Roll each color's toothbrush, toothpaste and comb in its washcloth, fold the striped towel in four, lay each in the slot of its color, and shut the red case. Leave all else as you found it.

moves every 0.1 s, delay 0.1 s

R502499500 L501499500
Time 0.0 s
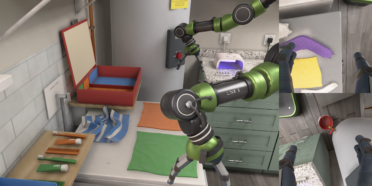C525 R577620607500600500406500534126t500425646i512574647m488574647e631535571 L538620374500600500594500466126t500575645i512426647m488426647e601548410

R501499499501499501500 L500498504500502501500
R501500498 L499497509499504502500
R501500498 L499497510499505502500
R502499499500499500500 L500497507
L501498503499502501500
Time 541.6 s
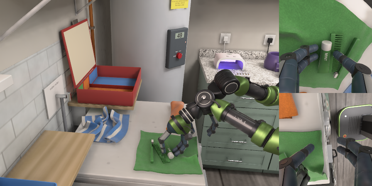C525 R563640467501600500599499487050t500466645i512533647m488533647e660607488 L529648444477597495405476478032t500525646i512476647m488476647e621605391

Lt500495500i500505500m500505500
Lt500495500i500505500m500505500
Lt500497499i500503499m500502499
Lt500496499i500503499m500503499
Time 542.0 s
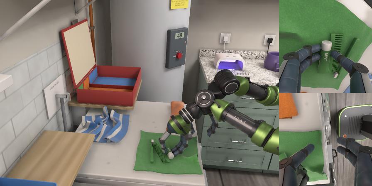C525 R563640467501600500599499487050t500466645i512533647m488533647e660607488 L529648444477597495405476478020t500519646i512482647m488482647e621605391

Li500503499m500503499
hold
hold
hold
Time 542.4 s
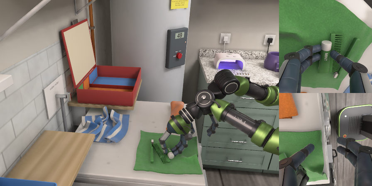C525 R563640467501600500599499487050t500466645i512533647m488533647e660607488 L529648444477597495405476478019t500518645i512483646m488482646e621605391

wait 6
R498497507500500501500t500502500i500499500m500499500
R495495514t500505499i500496499m500496499
R492493519500501501500t500501500i500499500m500499500
R489493518t500503500i500497500m500497500
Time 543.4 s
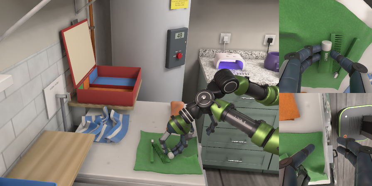C525 R562639470500600500599500487045t500469645i512531646m488531646e660607488 L529648444477597495405476478019t500519645i512483646m488482646e621605391

R487493515 L502500499
R484494513t500505500i500495500m500496500 L503500500
R482494511t500504500i500495500m500496500 L506499500
R480494511t500504500m500496500 L508499501499500500500
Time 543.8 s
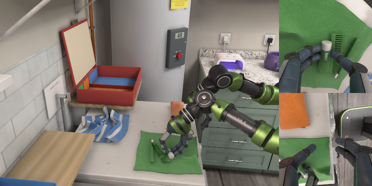C525 R557637475500600499599500486039t500472645i512528646m488528646e655608486 L529648444477597495405476478019t500519645i512483646m488482646e621606390

R479494510t500504500i500496500m500496500 L509499501
R477494510t500504500i500496500m500496500 L510499502
R476495509t500501500i500499500m500499500 L509499502
R476496508t500503500i500498500m500498500 L509499501
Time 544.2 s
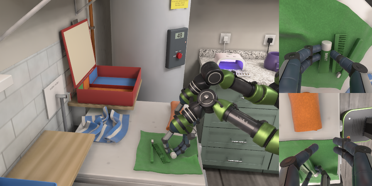C525 R549635479500600499599500486030t500477645i512523646m488523646e646608485 L532648444477597494405476479019t500519645i512483646m488482646e623606390

R476497507t500502500i500497500m500497500 L507500501
R476497506i500499500m500499500 L506500501
R476498506t500505498i500496499m500496499
R476499505t500501500i500499500m500499500 Li500501500
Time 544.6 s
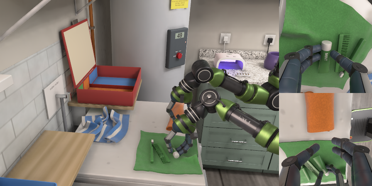C525 R540634482500600499599500486026t500479645i512521646m488522646e638607485 L534648445477597494405476479019t500519645i512483646m488482646e623606389

R476499504t500503499i500497499m500497499 Lt500499500m500501500
R476499504t500497501i500501501m500500501 Lt500501500i500499500m500499500
R478499504i500501501 L501499499500500499500t500502500i500498500m500498500
R479500503m500501501 L501499499500500498500t500500499i500500499m500499500
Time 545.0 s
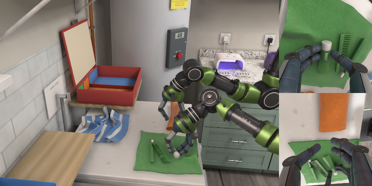C525 R531634483500600499599500486023t500480645i512520646m488520646e630606485 L534648445477597494405476479020t500519645i512482646m488482647e623606389

R480500502 L500500499501500496500t500501500i500499500m500499500
R480501502 L500500500502500494500t500505500i500495500m500495500
R481501502 L499501499502500491500i500494500
R482501502 L499501499503500489500t500504500i500495500
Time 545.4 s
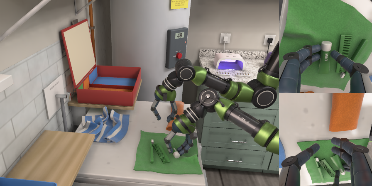C525 R524635485500600499599500486025t500478645i512521647m488520647e623604485 L534648445482598496404481478026t500522645i512480646m488479647e622606390

R483501501 L498501499503500487500
R484502500 L499501499503500486500
R490501500 L499500499502500490500
R495500500
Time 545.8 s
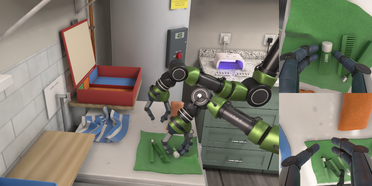C525 R518636485500600500599500486025t500478645i512521647m488520647e618602485 L534649445498600499402497478032t500525645i512476646m488476647e617604393

hold
hold
hold
L501500500t500496500i500503500m500504500
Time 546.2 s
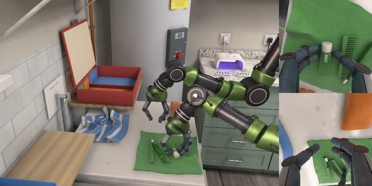C525 R517636485500600500599500486025t500478645i512521647m488520647e618602485 L534649445500600499402500478032t500525645i512476646m488476647e616604393

Li500504500m500505500
L500501500501500500500t500496500m500505500
Lt500496500i500504500m500505500
L501500500t500496500i500504500m500505500
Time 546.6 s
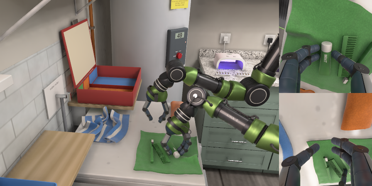C525 R517636485500600500599500486025t500478645i512521647m488520647e618602485 L534649445500600500402500478024t500521645i512480646m488481647e616604393

Lt500496500i500504500m500501500
Lt500501500i500504500
Lt500497499i500501500m500504499
Lt500493498i500504499m500507498
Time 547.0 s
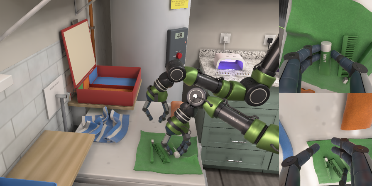C525 R517636485500600500599500486025t500478645i512521647m488520647e618602485 L534649445500600500402500478021t500520646i512482647m488482647e616604393

Lt500490497i500506498m500509498
hold
Lt500491497m500508497
hold
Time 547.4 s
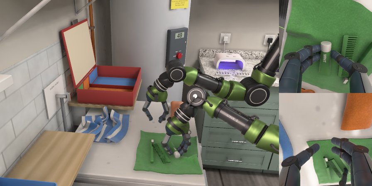C525 R517636485500600500599500486025t500478645i512521647m488520647e618602485 L534649445500600500402500478019t500518645i512482647m488483647e616604393

hold
L501496499
L500493499
L500491499
